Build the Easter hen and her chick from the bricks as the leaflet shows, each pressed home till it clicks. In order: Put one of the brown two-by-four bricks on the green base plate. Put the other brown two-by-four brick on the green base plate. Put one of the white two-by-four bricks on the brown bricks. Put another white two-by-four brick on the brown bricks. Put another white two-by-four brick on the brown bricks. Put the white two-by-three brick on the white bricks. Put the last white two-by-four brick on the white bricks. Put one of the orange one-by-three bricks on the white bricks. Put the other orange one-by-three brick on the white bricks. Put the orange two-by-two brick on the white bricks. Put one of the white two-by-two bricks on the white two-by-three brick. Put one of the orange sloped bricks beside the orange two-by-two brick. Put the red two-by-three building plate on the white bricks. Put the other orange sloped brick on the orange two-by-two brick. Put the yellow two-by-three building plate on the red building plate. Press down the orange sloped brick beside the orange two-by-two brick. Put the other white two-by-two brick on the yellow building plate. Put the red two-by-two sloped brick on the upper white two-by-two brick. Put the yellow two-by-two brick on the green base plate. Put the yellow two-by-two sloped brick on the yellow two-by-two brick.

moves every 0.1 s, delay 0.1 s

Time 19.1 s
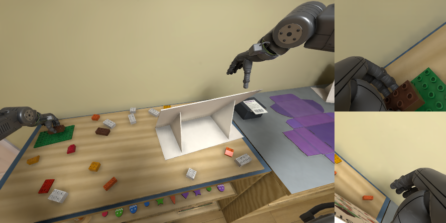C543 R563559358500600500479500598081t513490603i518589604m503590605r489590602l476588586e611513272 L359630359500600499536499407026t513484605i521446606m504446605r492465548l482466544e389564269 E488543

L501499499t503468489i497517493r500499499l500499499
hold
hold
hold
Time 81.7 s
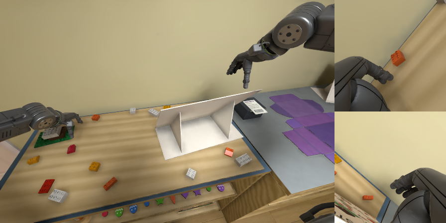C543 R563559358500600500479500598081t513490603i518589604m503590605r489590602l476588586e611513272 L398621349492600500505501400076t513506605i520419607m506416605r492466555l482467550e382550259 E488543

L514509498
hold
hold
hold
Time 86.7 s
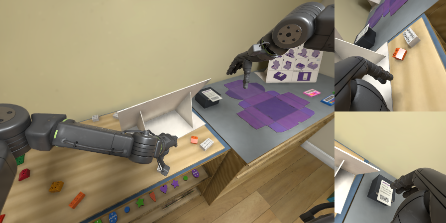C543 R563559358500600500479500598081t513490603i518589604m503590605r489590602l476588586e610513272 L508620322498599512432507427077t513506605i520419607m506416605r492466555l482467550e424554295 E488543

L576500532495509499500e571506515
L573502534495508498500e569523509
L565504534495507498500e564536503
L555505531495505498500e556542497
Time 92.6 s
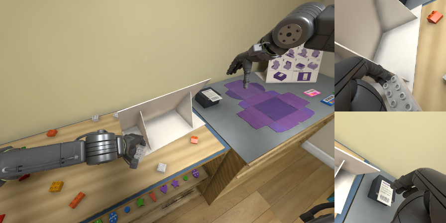C543 R563559358500600500479500598081t513490603i518589604m503590605r489590602l476588586e611513272 L467615315502600501472502404058t513494605i520422607m506424605r492465547l482465543e385569263 E488543

L419498480499483500500
L418499482499483500500
L418499484499483500500
L417499486499484501500
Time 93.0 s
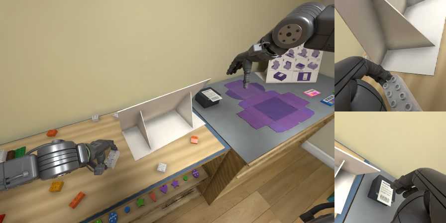C543 R563559358500600500479500598081t513490603i518589604m503590605r489590602l476588586e611513272 L444615309503600501488501401058t513494605i520422607m506424605r492464547l482465542e376566245 E488543

L417500489499484501500
L418501491499484501500
L418501494500484501500
L418501497500484501500
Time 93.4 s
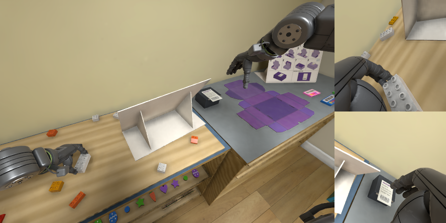C543 R563559358500600500479500598081t513490603i518589604m503590605r489590602l476588586e611513272 L415615306502600500508500400058t513494605i520422607m506424605r492464547l482465542e372559219 E488543

L417501500500484501500
L417502503500484501500
L417502507500485501500
L418502510500485501500
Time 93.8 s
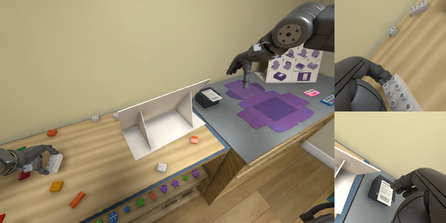C543 R563559358500600500479500598081t513490603i518589604m503590605r489590602l476588586e611513272 L389616306502600500525499403058t513494605i520422607m506424605r492464547l482465542e373556212 E488543

L419503513500485501500
L420503516500486501500
L421504520500487501500
L423505524500487501500e497508535
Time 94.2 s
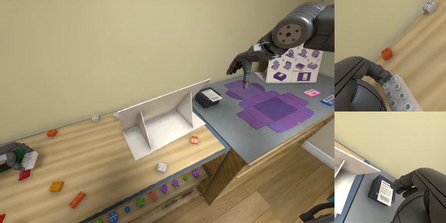C543 R563559358500600500479500598081t513490603i518589604m503590605r489590602l476588586e611513272 L363617310502600500540499408058t513494605i520422607m506424605r492464547l482465542e373558216 E488543

L426506527500488501500
L433506528500489502500
L443506526500491502500
L458507521500493502500
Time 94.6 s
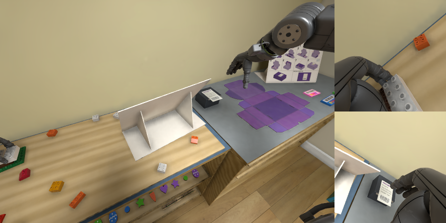C543 R563559358500600500479500598081t513490603i518589604m503590605r489590602l476588586e611513272 L340619318502600500551498414058t513494605i520422607m506424605r492464547l482465542e373561229 E488543

L472507516
L486506510
hold
L499501502501499501500
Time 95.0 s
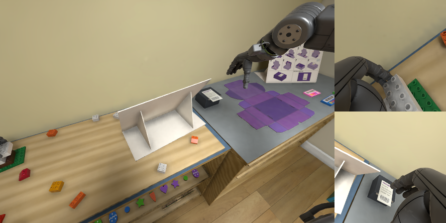C543 R563559358500600500479500598081t513490603i518589604m503590605r489590602l476588586e611513272 L330621322502600500555499417058t513494605i520422607m506424605r492464547l482465542e374563236 E488543

hold
hold
L501499499500500501500
hold
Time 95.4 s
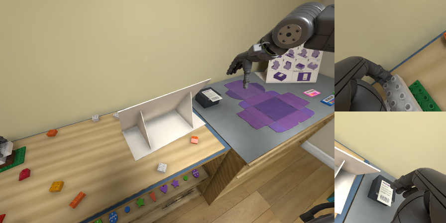C543 R563559358500600500479500598081t513490603i518589604m503590605r489590602l476588586e611513272 L330622323501600500556500417058t513494605i520422607m506424605r492464547l482465542e374563237 E488543

hold
hold
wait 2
L502499500
L503499500
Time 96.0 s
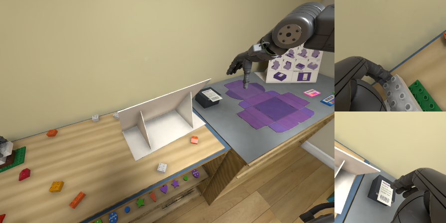C543 R563559358500600500479500598081t513490603i518589604m503590605r489590602l476588586e611513272 L330622323500600500556500417058t513494605i520422607m506424605r492464547l482465542e374563237 E488543

hold
hold
hold
L502500496501501498500
L502501494502502497500
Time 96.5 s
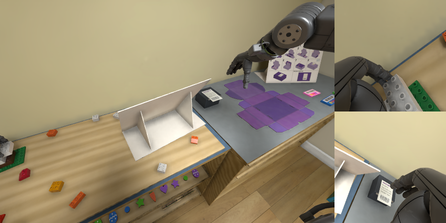C543 R563559358500600500479500598081t513490603i518589604m503590605r489590602l476588586e611513272 L330622323500600500556500417058t513494605i520422607m506424605r492464547l482465542e374563237 E488543

L502506493502502497500
L501510495502502498500
L500513497
L499513498
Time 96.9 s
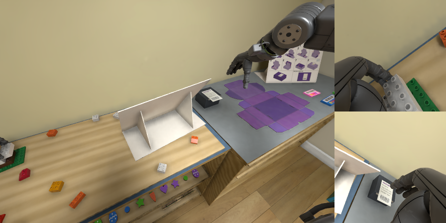C543 R563559358500600500479500598081t513490603i518589604m503590605r489590602l476588586e611513272 L331624322503600502554500416058t513494605i520422607m506424605r492464547l482465542e374564236 E488543

L499510498
L499507498
hold
hold
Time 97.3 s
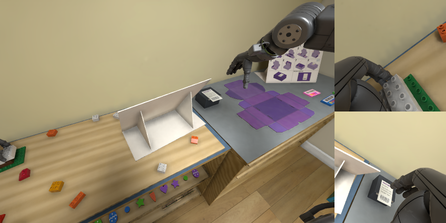C543 R563559358500600500479500598081t513490603i518589604m503590605r489590602l476588586e611513272 L330627321503600502554500416058t513494605i520422607m506424605r492464547l482465542e374565236 E488543

hold
Lt499472495i499508501m500520497
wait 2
L500502499500500499500
L500504499501500498500
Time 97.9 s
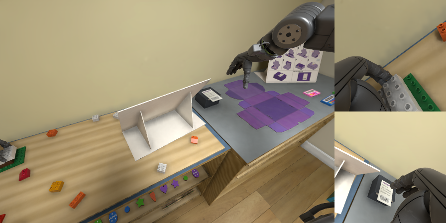C543 R563559358500600500479500598081t513490603i518589604m503590605r489590602l476588586e611513272 L330628321503600503554500416058t513494605i519422607m506423605r492464547l482465542e374565236 E488543

L500506499
L500508499501500498500
L500509499501500498500
L499510499501500497500
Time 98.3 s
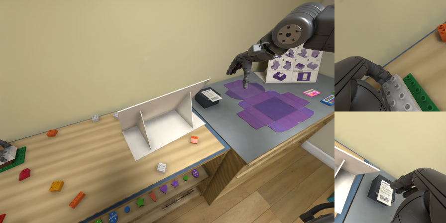C543 R563559358500600500479500598081t513490603i518589604m503590605r489590602l476588586e610513273 L330629322505600504554501416058t512494605i519422607m506423605r492464547l482465542e374566237 E488543

L499509499
hold
hold
hold
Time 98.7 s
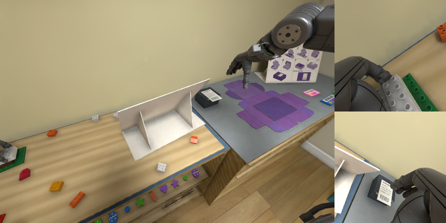C543 R563560358500600500479500598081t513490603i518589604m503590605r489590602l476588586e610513273 L329629322507600505554501416058t512494605i519422607m506424605r492464547l482465542e374566238 E488543

L500505499500500500500t500478498i500506501m500515499
L501502499t500493500i500502500m500505500
L501501499t500501500i500499500m500499500
L501500499t500501500i500499500m500499500
hold
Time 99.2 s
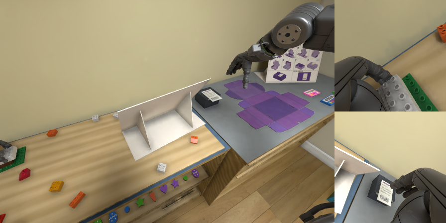C543 R563559358500600500479500598081t513490603i518589604m503590605r489590602l476588586e610513272 L330629322507600505554501416062t512496605i520421607m506422605r492464547l482465542e374566237 E488543

L501496498t500498500i500494498m499501500r500502508l501502507
L501491498t500491500i500497499m499504500
L502485500t501484499i500502500m500508500r500500504l500501504
L508479504500501500500t501482499i500506502m500510500r500499498l500499498
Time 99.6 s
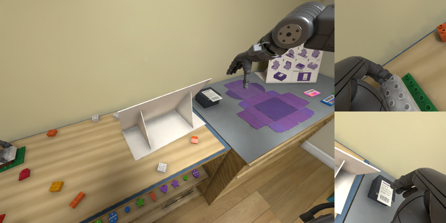C543 R563559358500600500479500598081t513490603i518589604m503590605r489590602l476588586e611513272 L330628321507600505554501416062t512494605i520417606m505422605r492466553l482467548e374565236 E488543

L516476510500503501500t500489500i500503501m500508500l501500498
L531476519499508501500t500492500i500501500l501499498
L544479529499512502500t499495500i500500499m500507500r499500498l500500498
L557485537498515503500t499495500m500506500e504496518
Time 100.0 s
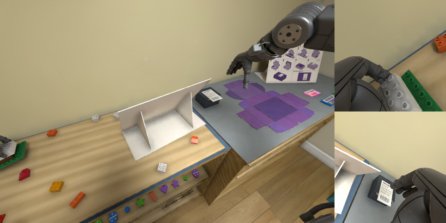C543 R563559358500600500479500598081t513490603i518589604m503590605r489590602l476588586e611513272 L336621325507600504550501414061t513493605i520419607m505422605r492465551l483466546e374563236 E488543

L564491542498518504500t499496500i500498500r500499498l500499499e506499525
L568497544498520505500t499497500m500505500r500499500e508500531
L569501545499521506500r500500501l500500501
L570503545499521506500t500492499i500503500m500507499
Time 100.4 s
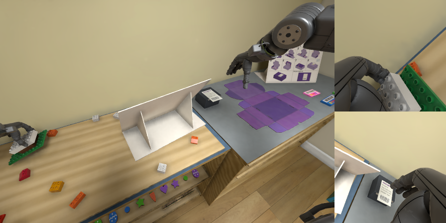C543 R563559358500600500479500598081t513490603i518589604m503590605r489590602l476588586e611513272 L355619339502600501533500405063t512495605i520416606m505422606r492465549l482466545e376563245 E488543

L570505545499522506500t500485499i500506501m500510499
L570507544499522506500t501480498i500507501m500512498r500499499l500499499
L570507544500522507500t500485499i500502500m500509499r500499498
L570506544500521507500t500490500i500499500m501507500l500499498e528505547
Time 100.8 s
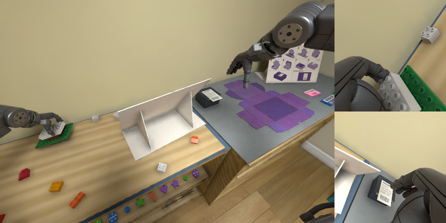C543 R563559358500600500479500598081t513490603i518589604m503590605r489590602l476588586e611513272 L377621353496600500509500400060t512493605i520420607m505423605r492465550l482466545e381565258 E488543

L571505544501521507500t500493500i500498500m501506500r500499498e532504548
L570503544501521507500t499495500i500498500m501505500r500500499e536502547
L571502543501520507500t499497500r500500501l501501501
L570500543501519506500t499497500m500505500r500501502l501501502
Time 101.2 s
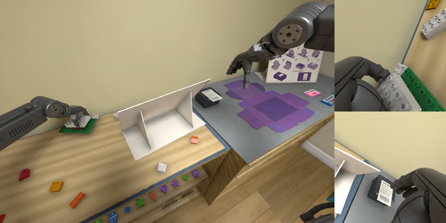C543 R563559358500600500479500598081t513490603i518589604m503590605r489590602l476588586e611513272 L398623368488599502486500401062t512494605i520417606m506422605r492464548l481465543e392567273 E488543

L569498542502518506500t500494500i500501500m500507500
L564497538502516505500t500489499i500503500m500509499
L556498533502513504500t499486499i500504501r500499499l500499499
L542501524502510503500t496487499i500502500m500507499r500499498
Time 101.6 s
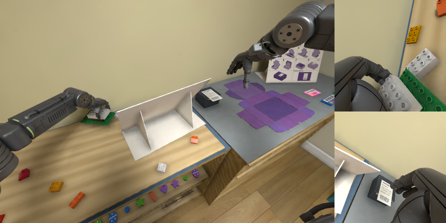C543 R563559358500600500479500598081t513490603i518589604m503590605r489590602l476588586e610513272 L419622381482598506467500405061t516495605i520419606m505424605r492465550l482466545e407568286 E488543

L529504516t493491499i500501500m501505499l500500498
L516504509501504501500t492493500i501500500m501503500l500500499
Lt493494500i501498500m501502500r500501501l500500501
Lt494494500m501502500r500501502l500501502
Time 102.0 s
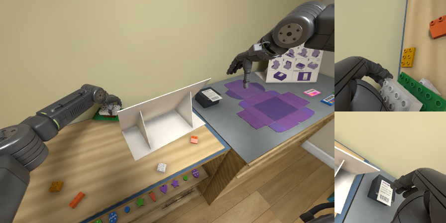C543 R563559358500600500479500598081t513490603i518589604m503590605r489590602l476588586e610513272 L429623387481598508462500408063t516496604i520418606m505424605r492464548l482465543e415569290 E488543

Lt495495500m501502500r500501503l501501502
Lt494492500i500501500m501503500l501501502
Lt494488500i499503501m501505500r499500500l501500500
L498499498t494486499i499503500r500499498l500499499
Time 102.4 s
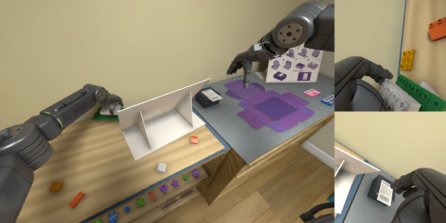C543 R563559358500600500479500598081t513490603i518589604m503590605r489590602l476588586e610513272 L429623388481598508461500408063t515496604i520418606m505423605r492465551l482466546e415569291 E488543

L497494495500500499500t494488499l500500498
L495486491500499497500r500499498l500500498
L492475480498496493500t494492500i500499500l500499499e471485487
L489468469496494490500t496494500i500498500m501505499l500499500e461483479
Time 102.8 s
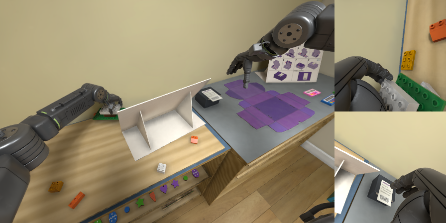C543 R563559358500600500479500598081t513490603i518589604m503590605r489590602l476588586e610513271 L428620385483598507462500407062t511495604i520418606m505421606r492464548l482466544e411567288 E488543

L488468461495492487500t500496501r500501501l500500501e456484472
L488473460495492487500t502497501i500499500m500504500r500501502l500501502
L490483467496493489500t503495500m499505500r500501503
L492493476497495492500t502490500i500503501m499507500r500500501
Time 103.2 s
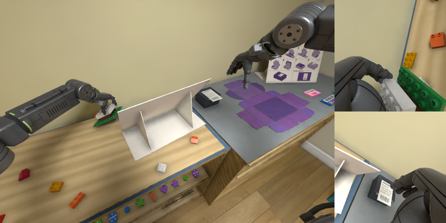C543 R563559358500600500479500598081t513490603i518589604m503590605r489590602l476588586e611513272 L426612374495600502470501405064t512496605i520416606m506422605r492465550l482466545e399563280 E488543

L495499485498497495500t501482498i500507501m499511499
Lt500476497i499510501m500515498r500499498l501499499
L499499496t500478497i500508501m500514498l501499498
Lt500484499i500505501m500510499r500500498
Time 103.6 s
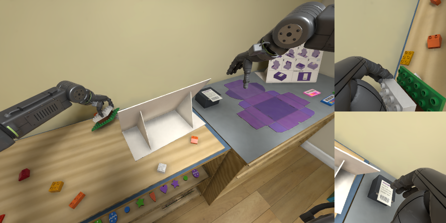C543 R563559358500600500479500598081t513490603i518589604m503590605r489590602l476588586e611513272 L425612371500600500472500404061t512494605i520419606m505422605r492464549l482465545e395563277 E488543

Lt500489500i500502501m500508500r500499498l500500498
Lt500492500i500501500m500506500
Lt500494500i499500500r500500499
Lt500494500m500505500r500501501l500500501
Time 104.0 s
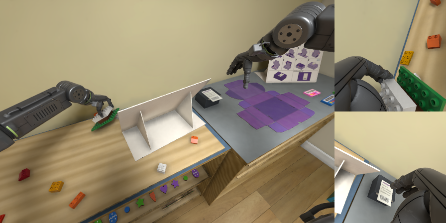C543 R563559358500600500479500598081t513490603i518589604m503590605r489590602l476588586e611513272 L425612371500600500472500404062t512495605i520418607m505422605r492464547l482465543e395563277 E488543

L499499499t501489499i499501500m500508499
Lt501483499i500504501m500511499
Lt501480498i500505501m500512499r500499499
Lt501482499i500504500m500510499l500500499
Lt500485499i499503500m500509499
Lt500489499i499501500m500507499
